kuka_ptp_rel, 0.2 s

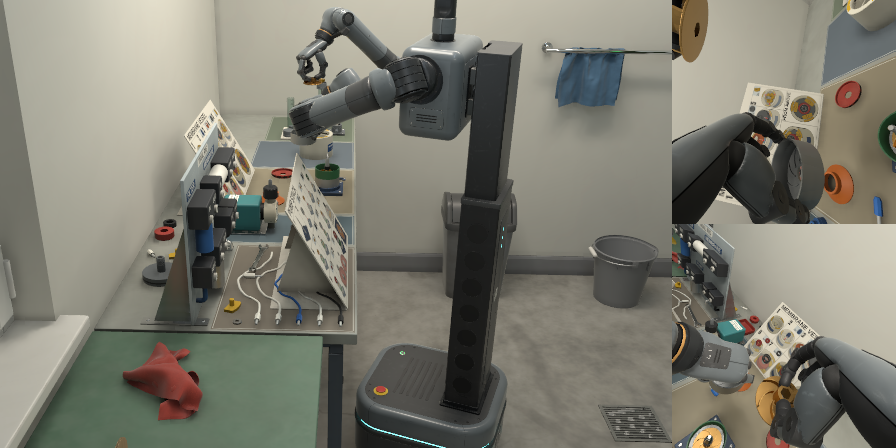R joints 30 46 -2 118 77 -97 4, 532 -201 369, -13 12 -98, 71 70 -1, 6, tips 17 29 108, 25 59 110, 6 45 63, -14 43 56. L joints 63 19 -79 106 16 -102 65, 505 -81 231, 22 41 -89, -94 34 -8, 51, tips 17 -3 124, 28 -95 125, 6 -45 63, -14 -43 56. Torso joints 753. Base. Camera -447 2035 949, 34 -85 -41, -93 -37 1

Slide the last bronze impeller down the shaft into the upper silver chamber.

R: PTP_REL {A1 0.24, A2 0.01, A3 -0.03, A4 -0.10, A5 0.07, A6 -0.11, A7 0.10}
R: GRIP(0.0)
L: PTP_REL {A1 0.09, A2 -5.44, A3 -3.10, A4 -5.54, A5 -1.25, A6 0.48, A7 2.64}
L: GRIP(36.1)
SET_torso({t1 -1.4})
